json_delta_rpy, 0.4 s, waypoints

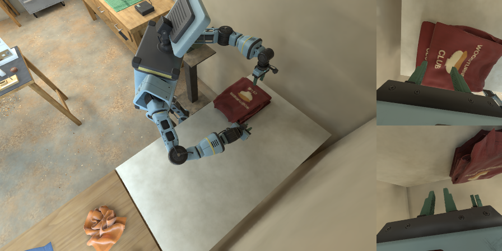R 576 -228 160, 56 63 -54, -75 66 -1, 22. L 629 118 200, 4 -6 -100, -68 -74 2, 58. Base. Camera 373 -818 1215, -14 46 -88, 98 17 -7

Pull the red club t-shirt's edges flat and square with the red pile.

{"right": {"position": {"x": -0.2, "y": 0.3, "z": -1.5}, "rotation": {"roll": 0.1, "pitch": -0.2, "yaw": 0.1}}, "left": {"position": {"x": 1.0, "y": 1.4, "z": -59.0}, "rotation": {"roll": 0.1, "pitch": -0.8, "yaw": 0.1}}, "base": {"forward": 0.0, "left": -0.1, "turn_left": 0.0}}
